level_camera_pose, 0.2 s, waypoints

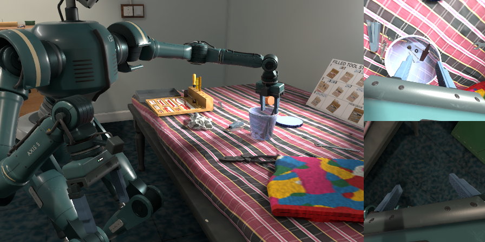R -148 397 560, 29 94 -18, -34 -8 -94, 110. L 381 442 1360, 11 99 11, 73 0 -69, 53. Base. Camera 575, 0 34 94, 100 0 0
R463599390529594482466492406110 L595610590511599511573500431053 B500500500

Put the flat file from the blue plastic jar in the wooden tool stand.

L595618590512599512571499430048
